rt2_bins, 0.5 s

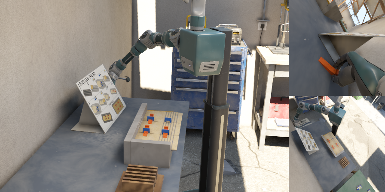R 411 -509 20, 42 11 -90, 28 93 24, 24, tips 14 27 125, 23 65 126, 7 67 125, -10 41 66, -21 39 59. Base. Camera 949 1682 809, -33 -89 -32, -94 34 1

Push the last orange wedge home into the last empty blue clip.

0 128 128 128 128 128 128 247 128 133 127 128 124 127 128 124 128 128 128 128 128 128 128 128 128 128
